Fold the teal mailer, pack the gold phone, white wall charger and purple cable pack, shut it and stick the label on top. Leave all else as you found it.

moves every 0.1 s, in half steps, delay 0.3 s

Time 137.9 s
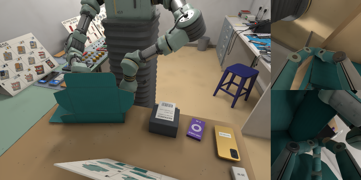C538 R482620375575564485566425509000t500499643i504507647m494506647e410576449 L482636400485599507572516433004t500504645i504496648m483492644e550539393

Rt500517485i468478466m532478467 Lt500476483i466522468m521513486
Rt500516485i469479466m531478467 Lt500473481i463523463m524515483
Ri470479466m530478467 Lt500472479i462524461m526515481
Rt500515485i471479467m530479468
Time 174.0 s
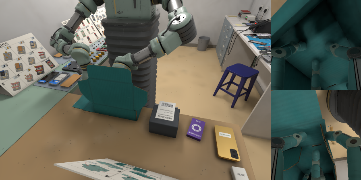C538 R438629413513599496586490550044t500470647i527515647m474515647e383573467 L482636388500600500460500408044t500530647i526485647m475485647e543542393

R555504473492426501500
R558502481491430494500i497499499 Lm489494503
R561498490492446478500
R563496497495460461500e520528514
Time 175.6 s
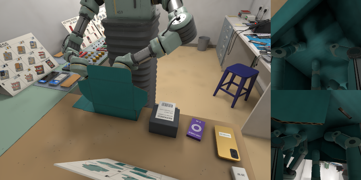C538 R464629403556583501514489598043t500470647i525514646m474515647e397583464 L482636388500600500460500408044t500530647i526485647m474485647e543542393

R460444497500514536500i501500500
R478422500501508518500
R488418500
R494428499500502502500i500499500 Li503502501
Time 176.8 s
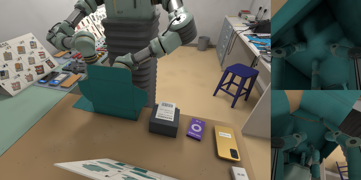C538 R450612399509600497536499593044t500470647i526515647m474515647e393561447 L482636388500600500460500408044t500530646i526485646m474485646e543542393

R468522555472552495500e447550582 Lt500496499i496504499m502501500
R460526570465566490500 Lt500491497i488508496m512507497
R456530578460572483500 Lt500487495i484510493m518510494
R456532582457572477500 Lt500504501i503497501m502500501
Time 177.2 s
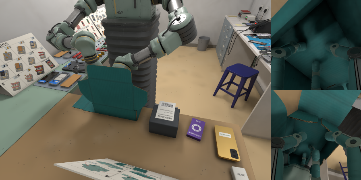C538 R449613401510599492543503590044t500470647i526515647m474515647e390563451 L482636388500600500461500408046t500530647i526485646m471483646e543542393

R456534582458570471500 Lt500509503i510494504m495497503
R456534582457566466500 Lt500513505m489494505
R456534578458560462500 Lt500512504i509495503m489494504
R460534570456552462500 Lt500511504i509495503m489494504
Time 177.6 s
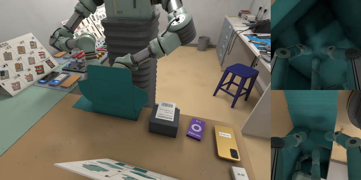C538 R441619414509593464579515559044t500470647i526515647m474515647e379575475 L481637388500600500460500408023t500520643i515491643m483490643e542542393

R468538559455542466500 Lt500510503i508495503m490494504
R483544542454530474500e539522653 Lt500510503i508495503m490494504
R496548526452522482500e576540641 Lm490494503
R503550517453518488500e613554633 Lm490494503
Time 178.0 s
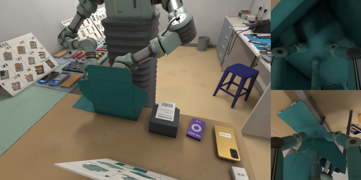C538 R432625428509576436598504519044t500470647i526515647m474515647e374582511 L482636388499600499460499408038t500528646i523487645m477487645e543542393

R506546513459512493500e623550610 Li507496502m489494503
R507538509468508497500e618542583
R506530503474504500500e616536560 Li507496502
R506524499476504498500e632536549 Lt500506501
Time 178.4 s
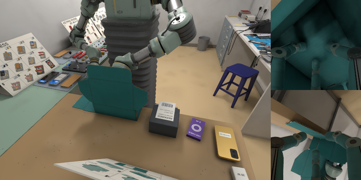C538 R430633433507552415600491502044t500470647i526515647m474515647e385588538 L482636388499600499460499408043t500531647i525485646m476486646e543542393

R507524497478504498500e666538540 Lt500505501m490494502
R506526501480504499500e695534525
R501520494e636524499
R495512479e544516477 Lt500503501
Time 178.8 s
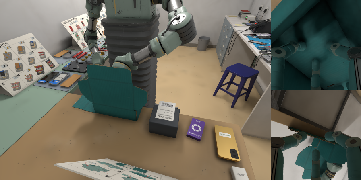C538 R431639434504535406599489501044t500470647i526515647m474515647e408595552 L482636388499600499460499408045t500532647i526484646m475485647e543542393

R487500457e474516463 Li506497502m491496502
R484498451499500504500e449514457 Lt500502500m492496502
R483488459497494528500e433506464 Lt500501500i506498502m493497502
R484476473499486557500e411494473
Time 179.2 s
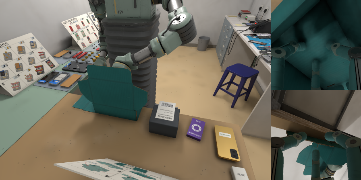C538 R431643433503526404599489500044t500470647i526515647m474515647e433600554 L482636388499600499460499408048t500533647i526484646m472484647e542542393

R484468485498480581500e394484478 Lt500500501
R485466493499478591500 Li506499502m494498502
R489468496498478595500 Lt500499500
R493472495500478595500 Lt500499500m495499502
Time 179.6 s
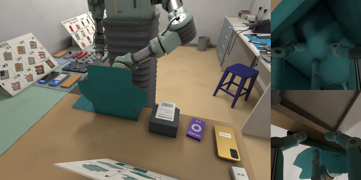C538 R428641424502526403600505504044t500470647i526515647m474515647e421601547 L482636388500600500460500408048t500533647i526484646m472483647e542542393

R499474492500478595500
R504474490502478596500 Lt500498499i506500502
R506474489502478596500 Lt500497499m495500502
R508476489502478596500m503500499 Lm496500502
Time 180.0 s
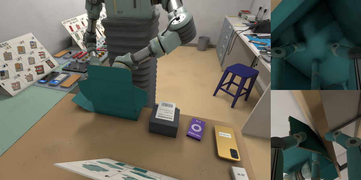C538 R425636423500526403577562517044t500470647i526515647m473515647e402597542 L482636388500600499460499408048t500532647i526484647m472483647e543542393

R512476490502476596500m504500499 Li505499502
R514478490504476596500t500499500m506500499
R514480492503476590500
R513484494503480578500m508501499 Li504499502
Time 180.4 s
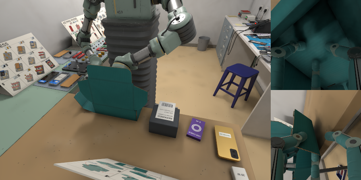C538 R426631422498526403522594525045t500470646i526515647m470515647e392594535 L482636388500600500460500408046t500530646i527485647m473484647e542542393

R509488497501486551500m509501499 Lm496499502
R504494499t500498501m511501499 Lm497499502
Rt500497501m512501498
Rm513502498
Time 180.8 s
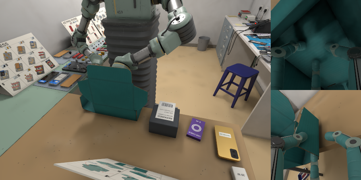C538 R428628420497527404464589526046t500471646i526515647m468513647e386592528 L482636388500600500460500408045t500530646i527485647m473485647e542542393

Rm514502497
R496500501498504487500t500489501i507504500m507506498 Li504499502m498499502
R491508505498510461500t500478500i514508500m499512498
R488514508497518433500t500472499i516510500m493516498 Li503499502
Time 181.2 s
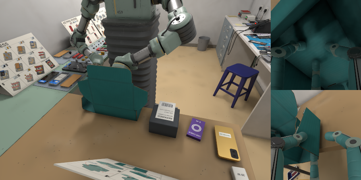C538 R429627420497527404454585525046t500471646i526515647m468513648e386591527 L482636388500600500460500408045t500530646i527485647m473485647e542542393

R488520512497524410500t500476498m493516498
R489524516497528398500m492509499e535512544
R490524521498528394500t500503500m494499500
R496524534497526398500t500509501i501500500m496495501 Lm498499501
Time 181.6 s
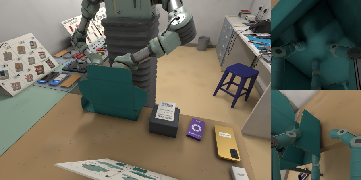C538 R428628420497526404476593526072t500451647i537521647m466522647e387592530 L482636388500600500460500408045t500530646i527485647m473485647e542542393

R509524554498524402500t500509501 Li502498501
R511514555504520407500t500505501
R501492529514514407500e478478523
R489470496520510408500e428466480 Lm499499501
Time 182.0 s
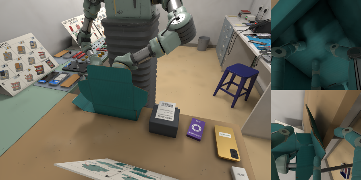C538 R426633424498526404545587523087t500445646i543525647m458527646e395594539 L482636388500600500460500408045t500530646i527485647m473485647e542542393

R482462477525508413500 Li502498501
R484466473527508427500
R491476482518504456500 Li501498502
Lm499500501
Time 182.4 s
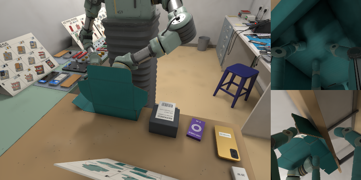C538 R426633431506532406589542520084t500450647i543525647m457525647e394591546 L482636388500600500460500408045t500530646i527485647m473485647e542542393

hold
Li500499501
Rt500501500i499499500m501499500 Lm500500501
R498502486t500505500i496498500m504497500
